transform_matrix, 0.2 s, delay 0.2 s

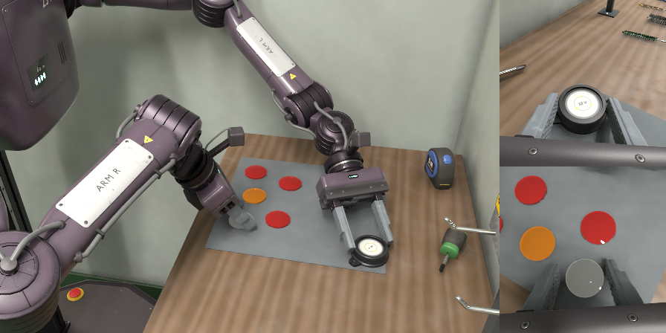R 458 -45 819, 49 26 -83, 47 -88 0, 52. L 676 -96 824, 31 -84 -45, -94 -34 0, 56. Camera 567 -732 1413, -11 81 -58, 99 13 -2
right matrix: 0.733 0.471 0.490 0.458 0.393 -0.882 0.260 -0.045 0.555 0.002 -0.832 0.819; gripper: 0.052
left matrix: 0.156 -0.939 0.305 0.676 -0.427 -0.343 -0.837 -0.096 0.891 0.000 -0.454 0.824; gripper: 0.056

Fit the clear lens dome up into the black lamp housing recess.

right matrix: 0.732 0.472 0.491 0.458 0.393 -0.882 0.262 -0.045 0.557 0.001 -0.831 0.818
left matrix: 0.156 -0.940 0.305 0.676 -0.426 -0.342 -0.837 -0.096 0.891 0.001 -0.454 0.824; gripper: 0.046
